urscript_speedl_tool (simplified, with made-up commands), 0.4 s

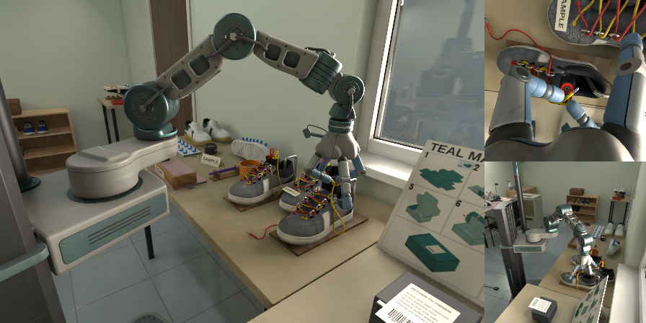R 249 332 686, 0 100 0, 100 0 -2, 12, tips 0 -15 127, 117 0 144, 0 16 128, -118 0 143. Base. Camera 456, 0 35 94, 100 0 0

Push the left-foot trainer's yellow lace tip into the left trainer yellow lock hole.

speedl(in_tool([0.007, 0.003, -0.019, 0.00, 0.48, 0.00]), a=5)
rq_move(236)
set_thumb([0.000, 0.000, 0.000])
set_index([0.006, 0.000, -0.004])
set_middle([0.000, -0.002, -0.002])
set_ring([-0.004, 0.000, -0.003])
set_base([0.000, 0.000, 0.000])
